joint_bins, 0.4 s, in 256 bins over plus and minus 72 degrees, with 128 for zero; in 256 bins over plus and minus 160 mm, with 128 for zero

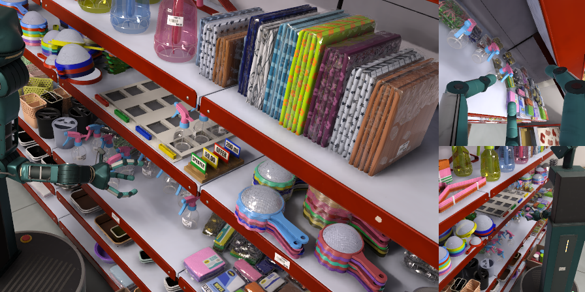R joints 6 -16 123 58 -88 10, 433 139 228, 83 48 -27, 55 -70 46, 86, tips 0 -40 152, 63 37 152, -35 20 153. Torso joints 527. Base. Camera 939 -1126 1315, -14 82 -56, 96 25 12

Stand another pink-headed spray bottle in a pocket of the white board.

102 134 101 128 151 114 148 128 128 128 128 128 128 128 128 128 128 128 128 128
